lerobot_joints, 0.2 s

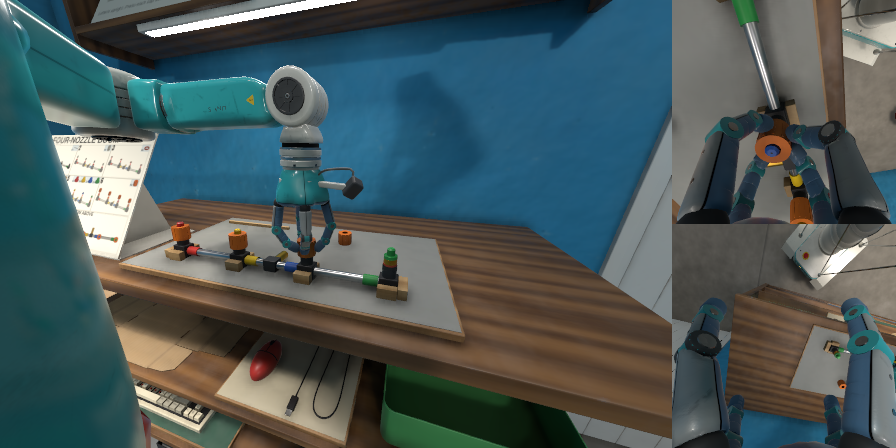R joints 123 34 -79 78 123 -98 -18, 416 -21 361, 0 0 -100, 0 100 0, 126, tips 0 -73 123, 72 0 123, 0 72 123, -72 0 123. L joints 37 80 -36 130 -96 92 -63, 332 354 78, -1 1 -100, -48 -88 -1, 23, tips 0 11 120, 22 0 123, 0 -25 124, -12 0 120. Torso joints 419. Base. Head 47 19. Camera 139 69 234, 64 69 -33, 73 -68 0
{"right_j1.pos": 122.9, "right_j2.pos": 34.0, "right_j3.pos": -79.3, "right_j4.pos": 77.6, "right_j5.pos": 123.1, "right_j6.pos": -97.7, "right_j7.pos": -18.3, "right_grip.pos": 100, "right_thumb_x.pos": 0.0, "right_thumb_y.pos": -72.6, "right_thumb_z.pos": 123.2, "right_index_x.pos": 72.4, "right_index_y.pos": 0.0, "right_index_z.pos": 123.3, "right_middle_x.pos": 0.0, "right_middle_y.pos": 72.4, "right_middle_z.pos": 123.3, "right_ring_x.pos": -72.4, "right_ring_y.pos": 0.0, "right_ring_z.pos": 123.3, "left_j1.pos": 36.6, "left_j2.pos": 80.5, "left_j3.pos": -36.3, "left_j4.pos": 130.4, "left_j5.pos": -95.9, "left_j6.pos": 91.9, "left_j7.pos": -62.9, "left_grip.pos": 18, "left_thumb_x.pos": 0.0, "left_thumb_y.pos": 11.4, "left_thumb_z.pos": 120.4, "left_index_x.pos": 22.5, "left_index_y.pos": 0.0, "left_index_z.pos": 123.0, "left_middle_x.pos": 0.0, "left_middle_y.pos": -24.7, "left_middle_z.pos": 124.0, "left_ring_x.pos": -12.3, "left_ring_y.pos": 0.0, "left_ring_z.pos": 119.9, "t1.pos": 419.4, "forward.pos": 0.0, "left.pos": 0.0, "turn_left.pos": 0.0, "pan.pos": 47.0, "tilt.pos": 19.0}

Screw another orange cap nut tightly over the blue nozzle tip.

{"right_j1.pos": 122.8, "right_j2.pos": 34.0, "right_j3.pos": -79.3, "right_j4.pos": 77.4, "right_j5.pos": 123.0, "right_j6.pos": -97.7, "right_j7.pos": -18.6, "right_grip.pos": 100, "right_thumb_x.pos": 0.0, "right_thumb_y.pos": -72.5, "right_thumb_z.pos": 123.2, "right_index_x.pos": 72.3, "right_index_y.pos": 0.0, "right_index_z.pos": 123.3, "right_middle_x.pos": 0.0, "right_middle_y.pos": 72.3, "right_middle_z.pos": 123.3, "right_ring_x.pos": -72.3, "right_ring_y.pos": 0.0, "right_ring_z.pos": 123.3, "left_j1.pos": 37.3, "left_j2.pos": 80.0, "left_j3.pos": -36.8, "left_j4.pos": 129.9, "left_j5.pos": -96.2, "left_j6.pos": 91.7, "left_j7.pos": -71.8, "left_grip.pos": 6, "left_thumb_x.pos": 2.0, "left_thumb_y.pos": 4.1, "left_thumb_z.pos": 117.3, "left_index_x.pos": -11.5, "left_index_y.pos": -10.0, "left_index_z.pos": 100.7, "left_middle_x.pos": 5.0, "left_middle_y.pos": 15.8, "left_middle_z.pos": 95.9, "left_ring_x.pos": -3.1, "left_ring_y.pos": -9.0, "left_ring_z.pos": 114.9, "t1.pos": 419.4, "forward.pos": 0.0, "left.pos": 0.0, "turn_left.pos": 0.0, "pan.pos": 47.0, "tilt.pos": 19.0}
